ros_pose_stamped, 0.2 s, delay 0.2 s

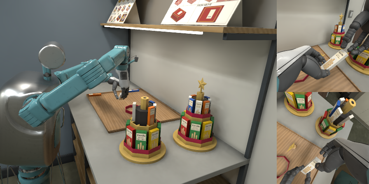R 521 -52 216, 0 58 -81, 0 -81 -58, 33, tips 15 22 125, 22 70 125, 4 71 125. L 522 32 155, 0 -64 -77, -100 -1 0, 22, tips 14 -27 125, 21 -63 126, 4 -65 125. Base. Camera 337 -1081 568, 24 92 -32, 97 -24 3
right_pose: {position: {x: 0.5212, y: -0.0519, z: 0.2158}, orientation: {x: -0.952, y: 0.001, z: 0.000, w: 0.307}}
right_gripper: {position: 0.0334}
right_thumb: {thumb_x: 0.0149, thumb_y: 0.0223, thumb_z: 0.1246}
right_index: {index_x: 0.0216, index_y: 0.0705, index_z: 0.1253}
right_middle: {middle_x: 0.0041, middle_y: 0.0709, middle_z: 0.1252}
left_pose: {position: {x: 0.5224, y: 0.0322, z: 0.1548}, orientation: {x: 0.668, y: -0.662, z: 0.241, w: 0.240}}
left_gripper: {position: 0.0225}
left_thumb: {thumb_x: 0.0144, thumb_y: -0.0265, thumb_z: 0.1248}
left_index: {index_x: 0.0211, index_y: -0.0635, index_z: 0.1258}
left_middle: {middle_x: 0.0036, middle_y: -0.0645, middle_z: 0.1248}
base: {forward: 0.0000, left: 0.0000, turn_left: 0.000}

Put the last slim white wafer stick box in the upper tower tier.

right_pose: {position: {x: 0.5209, y: -0.0550, z: 0.2132}, orientation: {x: -0.947, y: -0.001, z: -0.003, w: 0.320}}
right_gripper: {position: 0.0335}
right_thumb: {thumb_x: 0.0152, thumb_y: 0.0218, thumb_z: 0.1245}
right_index: {index_x: 0.0215, index_y: 0.0706, index_z: 0.1252}
right_middle: {middle_x: 0.0041, middle_y: 0.0710, middle_z: 0.1252}
left_pose: {position: {x: 0.5220, y: 0.0320, z: 0.1550}, orientation: {x: 0.667, y: -0.663, z: 0.242, w: 0.240}}
left_gripper: {position: 0.0076}
left_thumb: {thumb_x: 0.0160, thumb_y: -0.0399, thumb_z: 0.1213}
left_index: {index_x: 0.0205, index_y: -0.0548, index_z: 0.1233}
left_middle: {middle_x: 0.0037, middle_y: -0.0623, middle_z: 0.1243}
base: {forward: 0.0000, left: -0.0001, turn_left: 0.000}
